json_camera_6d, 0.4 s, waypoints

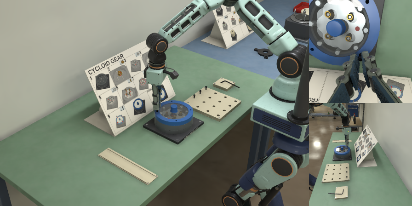R 10 6 1753, 0 83 55, -30 52 -79, 8. Base. Camera 1064, 0 -84 -55
{"arm": {"position": [0.010, 0.006, 1.753], "rotation": [0.952, 0.166, -0.256, -0.305, 0.525, -0.795], "gripper": 0.008}, "base": [0.000, 0.000, 0.000]}

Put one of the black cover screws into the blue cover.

{"arm": {"position": [0.010, 0.018, 1.760], "rotation": [0.945, -0.180, 0.272, 0.327, 0.519, -0.790], "gripper": 0.000}, "base": [0.000, 0.000, 0.000]}
